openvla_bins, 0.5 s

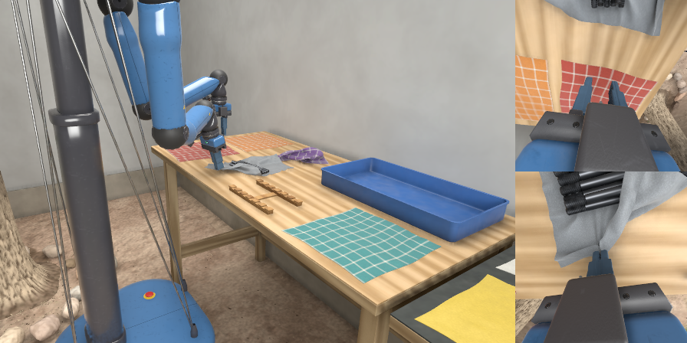R -149 -23 1450, 19 88 44, 66 21 -72, 3. L -164 -167 1611, -2 95 32, -84 16 -52, 32. Base. Camera 478, 1 -95 -32

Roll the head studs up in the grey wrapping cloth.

120 129 128 130 134 130 14 128 128 128 128 128 128 87 128 128 128
